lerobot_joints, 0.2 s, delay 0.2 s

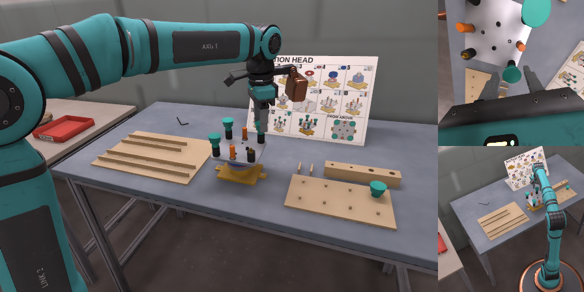R joints 12 3 95 0 82 35, 680 -127 973, 0 0 -100, 73 69 0, 52. Camera 60 -453 1315, 68 53 -51, 58 -81 -8
{"j1.pos": 11.5, "j2.pos": 3.2, "j3.pos": 94.8, "j4.pos": -0.1, "j5.pos": 81.6, "j6.pos": 35.0, "grip.pos": 47}

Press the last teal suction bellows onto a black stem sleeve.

{"j1.pos": 11.5, "j2.pos": 3.3, "j3.pos": 93.1, "j4.pos": -0.1, "j5.pos": 83.3, "j6.pos": 35.0, "grip.pos": 47}
